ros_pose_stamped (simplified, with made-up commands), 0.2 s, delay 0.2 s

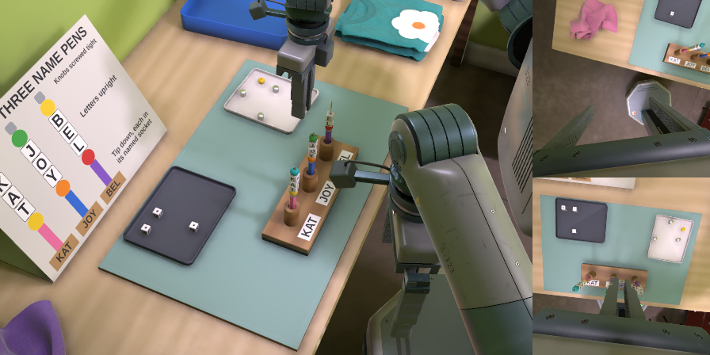R 481 -135 210, 1 1 -100, -41 -91 -1, 14. L 363 300 332, 0 0 -100, 0 -100 0, 128. Base. Camera 513 771 1098, 2 -64 -77, -100 -3 0
right_pose: {position: {x: 0.4809, y: -0.1351, z: 0.2096}, orientation: {x: -0.977, y: 0.212, z: -0.006, w: 0.006}}
right_gripper: {position: 0.0137}
left_pose: {position: {x: 0.3632, y: 0.2996, z: 0.3319}, orientation: {x: 1.000, y: 0.001, z: -0.002, w: 0.002}}
left_gripper: {position: 0.1280}
base: {forward: 0.0000, left: 0.0000, turn_left: 0.000}

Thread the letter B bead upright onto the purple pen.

right_pose: {position: {x: 0.4282, y: -0.1792, z: 0.2220}, orientation: {x: -0.985, y: 0.173, z: 0.001, w: -0.001}}
right_gripper: {position: 0.0107}
left_pose: {position: {x: 0.3632, y: 0.2991, z: 0.3322}, orientation: {x: 1.000, y: 0.001, z: -0.001, w: 0.001}}
base: {forward: 0.0000, left: 0.0001, turn_left: 0.000}
